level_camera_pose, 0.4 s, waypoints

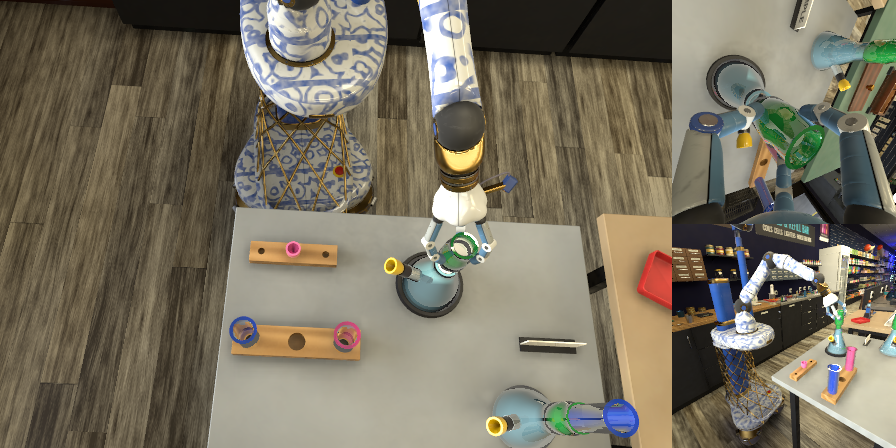R 259 846 279, 20 85 -49, -25 -44 -86, 49, tips 0 -34 146, 25 14 145, -31 17 146. Camera 1082, 4 93 36, 100 -5 0
R565712320520585451475456414049t500500500i500500500m500500500

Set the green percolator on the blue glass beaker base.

R565717320520585451475456414035t500514495i490494496m517486493
